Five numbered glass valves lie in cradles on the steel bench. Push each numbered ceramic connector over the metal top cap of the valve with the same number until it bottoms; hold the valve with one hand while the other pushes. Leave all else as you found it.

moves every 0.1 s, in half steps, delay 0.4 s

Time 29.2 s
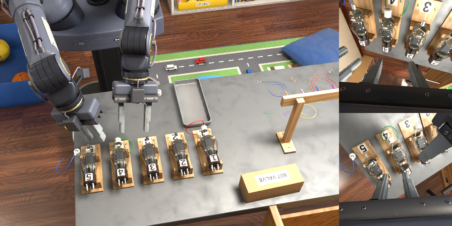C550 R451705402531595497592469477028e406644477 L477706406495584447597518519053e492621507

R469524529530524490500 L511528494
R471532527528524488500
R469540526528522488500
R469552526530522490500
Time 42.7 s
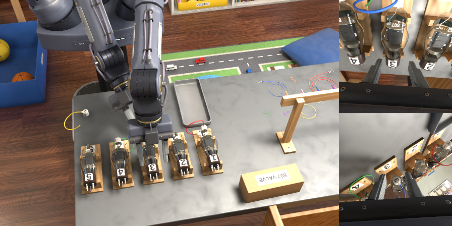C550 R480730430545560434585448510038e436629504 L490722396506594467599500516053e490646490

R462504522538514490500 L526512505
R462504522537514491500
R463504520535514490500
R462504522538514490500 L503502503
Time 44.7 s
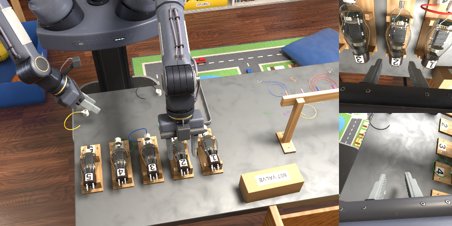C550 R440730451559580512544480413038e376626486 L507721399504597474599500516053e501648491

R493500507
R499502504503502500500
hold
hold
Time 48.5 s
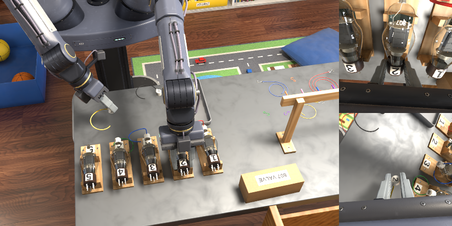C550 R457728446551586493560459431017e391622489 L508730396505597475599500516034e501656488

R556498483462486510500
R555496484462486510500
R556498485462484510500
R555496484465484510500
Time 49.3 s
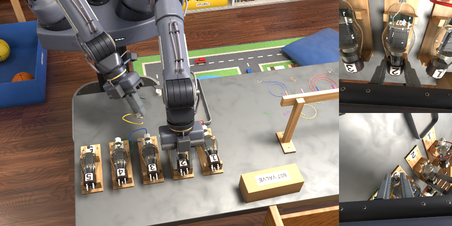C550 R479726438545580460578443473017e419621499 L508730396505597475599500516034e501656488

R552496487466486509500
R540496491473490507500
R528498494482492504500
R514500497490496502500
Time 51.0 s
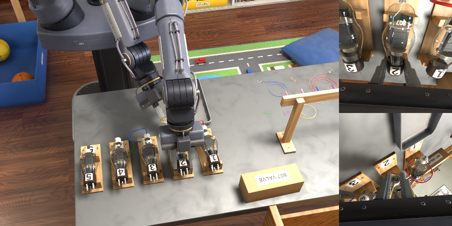C550 R502730430546561436585450514017e450637514 L508730396504597475599500516034e501656488

hold
hold
R503500497
R503500494
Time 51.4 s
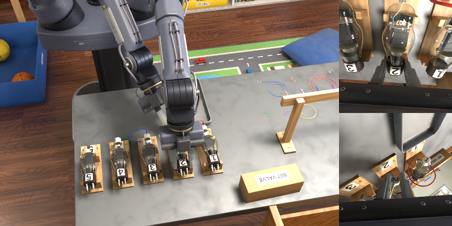C550 R503731428546561436585450514017e450639513 L508730396505597475599500516034e501656488

R503502491
R504502493
R503502494
L501502504
hold
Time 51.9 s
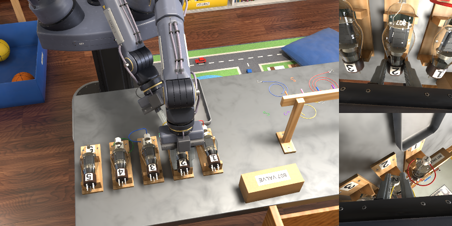C550 R503731427546561436585450514017e450639512 L508730396505597475599500516034e501656488

hold
R503500494 L501502507
R503500491 L500504508
R504500487 L500504511
R504500484 L500504514
R504500482 L499506516
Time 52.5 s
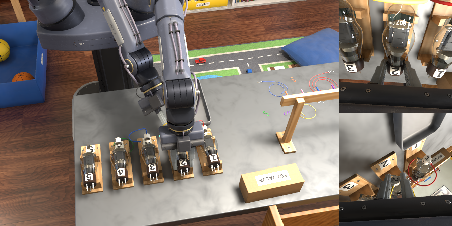C550 R504731427546561436585450514017e450640511 L508730396504597474599500516034e501656488

R503500480497502500500 L499506518
R503500483
hold
R503498489 L499506513
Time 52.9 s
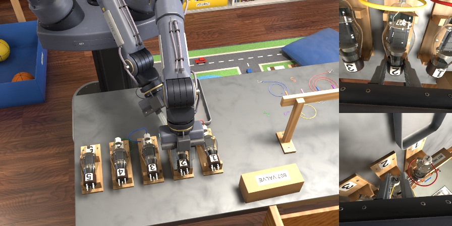C550 R504732426546562437586450514017e449640510 L508730396505596473599500516034e501655488

R501498493 L499506510
R500498497 L500504506
R501500501 L501502501
R501500501
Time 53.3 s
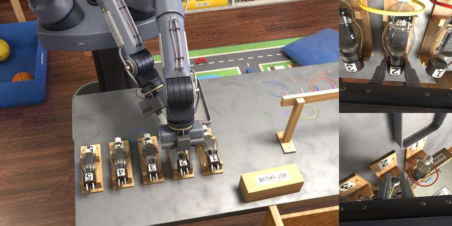C550 R504732425546562437586451514017e449640510 L508730396505596472599500516034e501653489

hold
hold
R501502504500500500517 L501502501499500501519
hold
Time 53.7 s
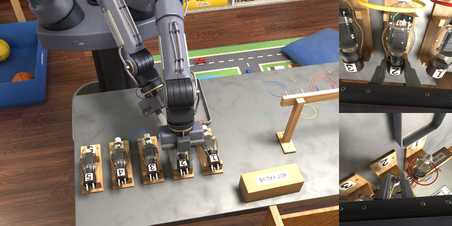C550 R504731425546561436586450514017e450640510 L508730396505597474599500516034e501656488

hold
hold
hold
hold
hold
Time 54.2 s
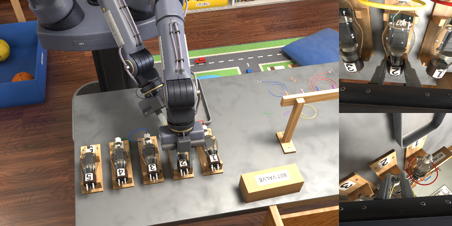C550 R504731425546561436586450514017e450640510 L508730396504597474599500516034e501656488

R501502501
hold
hold
R499496518500500500519
R493486535
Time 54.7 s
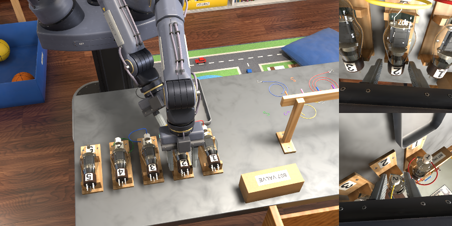C550 R504731425546561436586450514034e450640511 L508731396504597474599500516053e501657488

R485458535501500504500 L501500504
R473432521503500506500 L501496504500500500485
R462418496506498508500 L500482508
R452412478506498511500 L499462516
R442418465507498513500 L496436530504498501500
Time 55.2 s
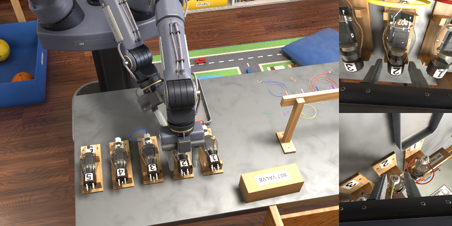C550 R502729430546561436586450514034e450638513 L508731396504597474599500516053e501657488

R435420458507498515500 L492416548510494504500
R427434454510496518500e392456450 L487418571518490507500
R422444451510496518500 L482430589526488511500
R412456444510498518500 L480450603531486514500
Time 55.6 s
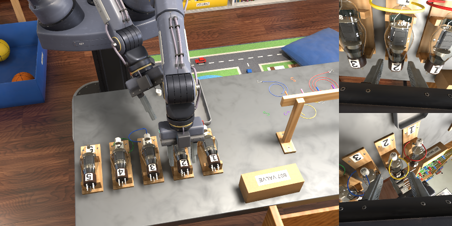C550 R494712428543566438588455513053e440625515 L508725398504597474599500516042e501653489

R409466444511496520500 L474466612534484514500
R410478446513496521500 L474484615535482512500
R405486443513496521500 L476496613534482514500
R405500443513496521500 L476508616535484515500
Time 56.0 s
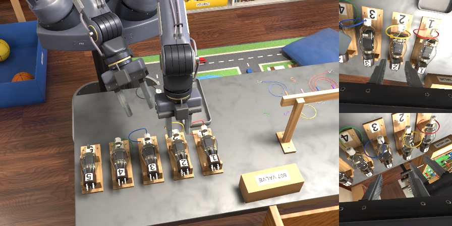C550 R478699418536575444593465513053e423616508 L504709412500599488597503524038e501638496

R408512443511496520500 L476516613535484515500
R409526444511496520500 L476526613534484514500
R408540446511496520500 L474538612534482514500
R416554451510498518500 L476550605534484514500
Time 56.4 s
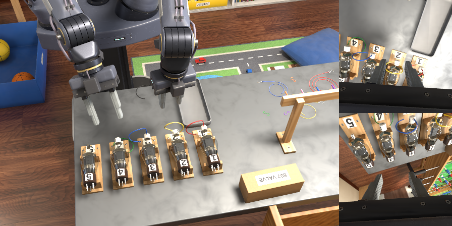C550 R458695406525584452597478513053e411616500 L499706435491599510593505536038e503627504

R422568454509498517500 L477562601533484512500
R435578461509498514500 L480572589528486511500
R447576468506498511500 L484574574523488508500
R463566478503498508500 L489564554516492507500
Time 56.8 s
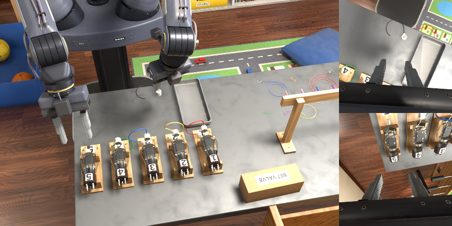C550 R439700395515591460598490515053e405624490 L493712457479593531588504548038e505622509

R477548486501498507500 L495548534510496504500
R490524496 L497524517504498504500
hold
hold
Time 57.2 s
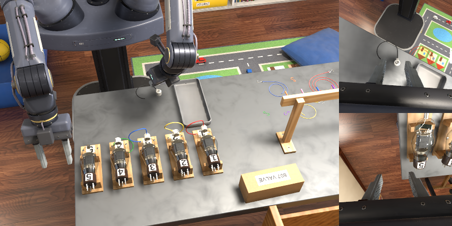C550 R426715387507594466599499516053e403636480 L489726473470584545583500556038e508625507

hold
hold
hold
L503502500
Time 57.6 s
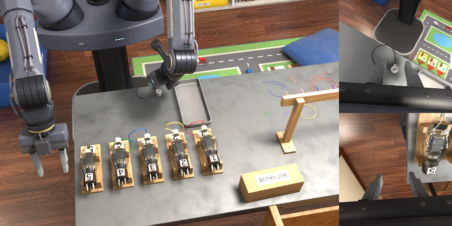C550 R423720386505594466599501516053e402640478 L488730476467582547582500557038e509627505

L501502499
hold
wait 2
L501520504
L503536506
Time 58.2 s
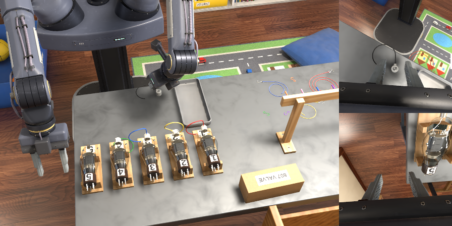C550 R423720386505594466599501516053e403640478 L488730476467582547582500557038e509628505

R501500501 L503540506
L503534503
L503532503
R503500503 L503528503
hold
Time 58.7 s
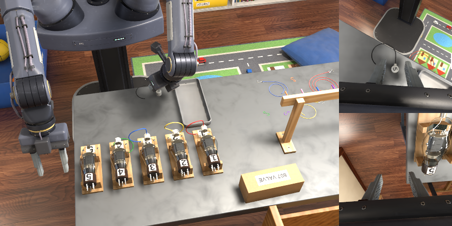C550 R423720386505594466599501516053e403640478 L488733476467582547582500557038e509629503

L501506501
hold
L501502501500500500462
hold
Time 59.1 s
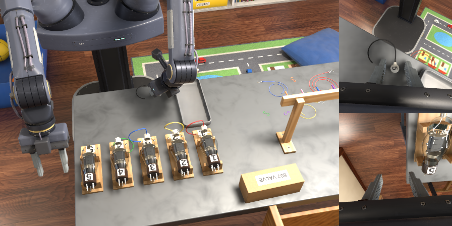C550 R423720386505594466599501516053e403640478 L489739476467582547582500557038e510633501

hold
hold
hold
hold
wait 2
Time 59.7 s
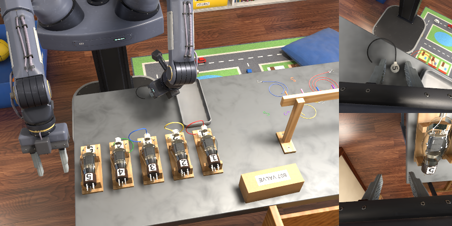C550 R424720386505594466599501516053e403640478 L489740476467582547582500557038e510634501

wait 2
R520502505 L501482501
R541504510 L499460499497500500500
R572506515 L490444487487500499500
R586508518 L479446473477500497500
R586514512 L469464461467498496500
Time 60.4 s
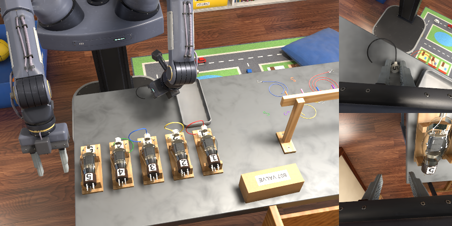C550 R424720386505594466599501516053e403640478 L489740476467582547582500557017e510634501

R567524506501500499500 L466486455463498495500
R538534495 L464502454460498495500
R518538490 L463504452459498496500
R504536490 L463502452459498496500
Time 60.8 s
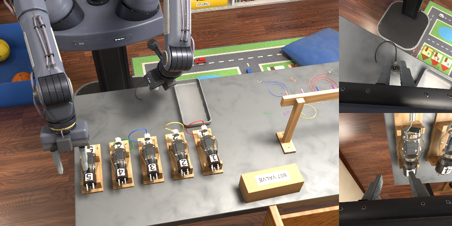C550 R438721388505594466599501516053e410642479 L485729472469587538582505557017e509626506

R504526493499500499460 L463500452460498495500
R503514497499500499460 L464500454459498493500
R503506500499500501460 L464500454458498495500
R501500501499500501500 L464498454459500496500
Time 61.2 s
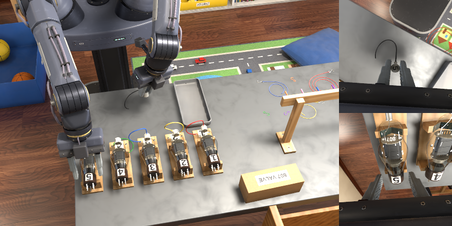C550 R445727387505594467599500516053e415650477 L479729464471594516582516555017e506619511

R501500501500500500460 L464498454459498496500
R500500500500500500465 L464498454460498495500
L464498454460498495500
R501500501 L464496454460498495500
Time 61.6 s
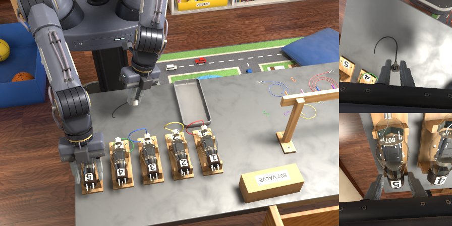C550 R445730386506594466599500516042e415653476 L470729453475596484582529549017e502616514

L466496455460498495500
L466496455459498496500
L466496455459500496500
L466494455459500496500
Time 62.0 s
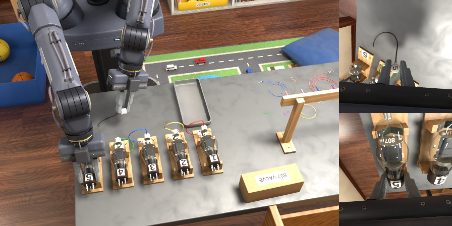C550 R445730386506594466599500516034e416653476 L462728443478588459583539540017e495615514

L464492456460498495500
L466494458460496495500
L469494461463498495500
L479494470470498496500
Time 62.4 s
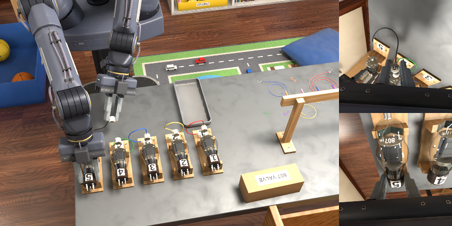C550 R445730386506594466599500516034e416653476 L454726433481574435584546529017e485617511

L486496480480500497500
L496498493490500499500
hold
hold
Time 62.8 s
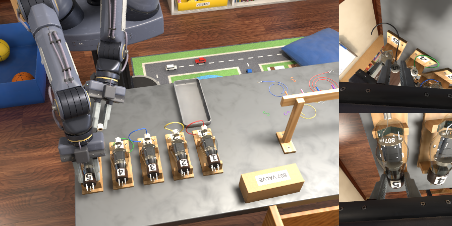C550 R445730386506594466599500516034e416653476 L446725424484555418585550517017e470622508

hold
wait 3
L504502501
hold
hold
